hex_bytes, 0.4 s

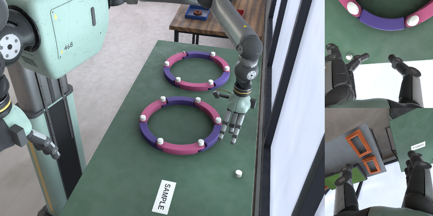R -266 495 427, 0 100 0, 52 0 85, 126, tips 0 -75 145, 23 74 147, 0 74 147, -23 74 147. L 268 840 946, -3 100 -6, 45 7 89, 46, tips 0 32 145, 23 -96 135, 0 -31 146, -23 -102 129. Base. Camera 934, 0 62 78, 100 -1 0

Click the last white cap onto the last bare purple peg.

7FE7F78048008008000008008008008008008008008008008008008005A33468EB8167EC789A20800800800800800800800800800800800800800800800
